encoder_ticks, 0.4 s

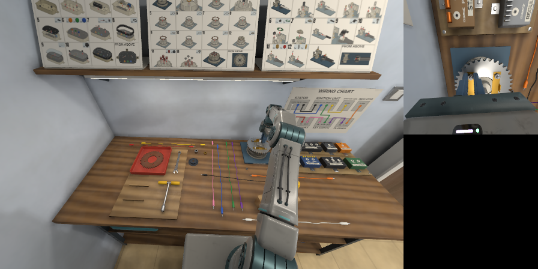R joints 22 66 8 46 -8 69 -109, 724 -227 101, 0 0 -100, -100 -6 0, 12. Torso joints 591. Base. Head 2 41. Camera 8 153 761, 75 3 -66, 4 -100 0
2296,2795,2138,2569,1958,2833,810,12,591,0,0,2048,2074,2517

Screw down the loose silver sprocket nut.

2262,2793,2047,2567,2048,2832,1305,0,591,0,0,2048,2074,2517
